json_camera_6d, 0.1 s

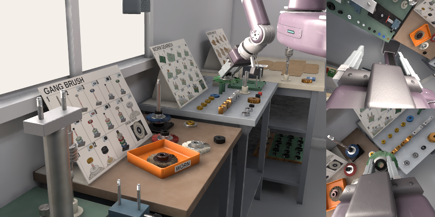R 244 -137 1363, -40 50 77, 84 -14 52, 37. L -44 -174 601, -1 96 29, 11 -29 95, 94. Base. Camera 497, 1 -96 -29
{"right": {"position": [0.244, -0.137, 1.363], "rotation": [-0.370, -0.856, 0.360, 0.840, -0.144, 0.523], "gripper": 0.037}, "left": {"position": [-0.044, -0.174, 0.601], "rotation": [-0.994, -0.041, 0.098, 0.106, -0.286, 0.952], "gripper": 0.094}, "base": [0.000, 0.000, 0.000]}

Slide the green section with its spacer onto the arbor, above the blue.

{"right": {"position": [0.223, -0.153, 1.361], "rotation": [-0.399, -0.852, 0.339, 0.813, -0.158, 0.560], "gripper": 0.026}, "left": {"position": [-0.044, -0.174, 0.601], "rotation": [-0.994, -0.040, 0.098, 0.106, -0.286, 0.952], "gripper": 0.094}, "base": [0.000, 0.000, 0.000]}
